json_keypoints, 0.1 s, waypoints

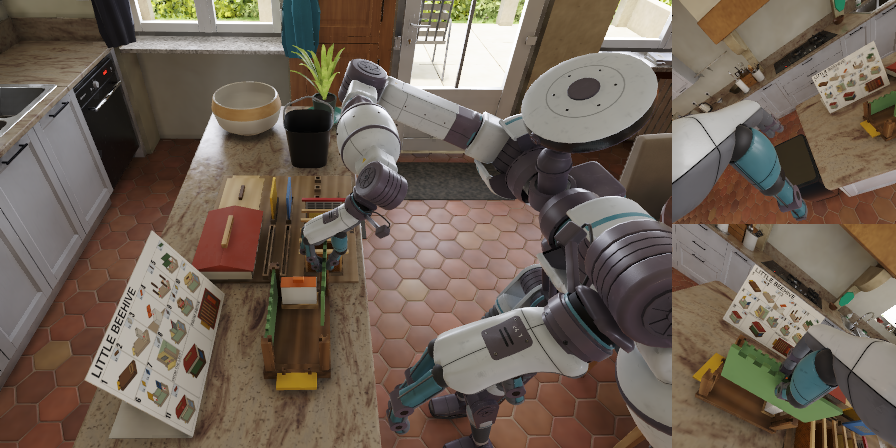R 631 59 1232, 2 -3 -100, 99 -13 3, 3, tips 21 44 153, 29 67 155, 6 67 155. L 526 544 1492, 0 0 -100, -100 0 0, 119, tips 21 14 152, 30 -130 154, 6 -130 154. Base. Camera 712 767 1986, -12 -74 -66, -99 14 2
{"right": {"points": [627.9, 63.3, 1352.0, 619.5, 60.9, 1231.8, 642.3, 58.0, 1232.4], "thumb": [21.5, 43.7, 153.2], "index": [29.3, 67.0, 154.8], "middle": [5.9, 67.1, 154.7]}, "left": {"points": [526.2, 544.1, 1611.6, 456.5, 544.3, 1491.8, 595.5, 544.1, 1491.5], "thumb": [21.4, 13.7, 151.9], "index": [29.9, -129.6, 153.6], "middle": [5.8, -130.1, 154.5]}, "base": [0.0, 0.0, 0.000]}

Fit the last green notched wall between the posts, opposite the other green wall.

{"right": {"points": [624.7, 73.1, 1339.8, 617.7, 70.9, 1219.6, 637.6, 68.4, 1220.2], "thumb": [22.7, 57.0, 149.0], "index": [29.0, 57.7, 151.3], "middle": [5.7, 61.5, 152.3]}, "left": {"points": [525.1, 543.4, 1611.9, 455.6, 543.4, 1491.9, 594.6, 543.3, 1491.9]}, "base": [0.1, 0.6, 0.001]}
